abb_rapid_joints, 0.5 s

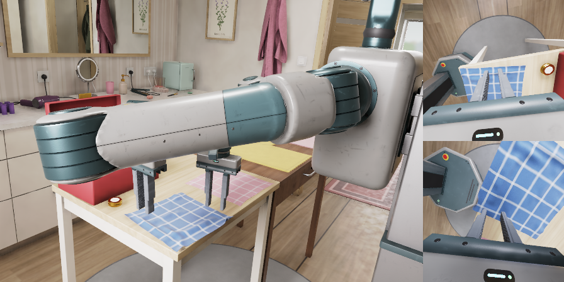R joints 79 6 -103 113 -106 82 7, 404 78 38, 0 -1 -100, 97 23 0, 38. L joints 75 60 -87 122 80 -82 -29, 487 298 86, 0 -8 -100, 100 -2 0, 25. Torso joints 722. Base. Camera -111 859 534, 55 -78 -30, -80 -59 7
T_ROB_R: MoveAbsJ [78.9,5.8,-102.7,113.3,-105.6,81.9,6.5], vmax, fine, tool0;
T_ROB_R: g_MoveTo 38.4;
T_ROB_L: MoveAbsJ [74.8,59.6,-87.2,121.9,79.9,-81.8,-28.7], vmax, fine, tool0;
T_ROB_L: g_MoveTo 24.5;
Set_torso [721.6];
Set_base [0.0,0.0,0.0];

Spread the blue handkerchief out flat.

T_ROB_R: MoveAbsJ [79.6,6.5,-98.9,106.1,-102.7,82.8,14.7], vmax, fine, tool0;
T_ROB_R: g_MoveTo 26.4;
T_ROB_L: MoveAbsJ [73.3,53.6,-89.5,122.8,74.6,-84.4,-25.2], vmax, fine, tool0;
T_ROB_L: g_MoveTo 24.7;
Set_base [-0.1,0.1,0.0];
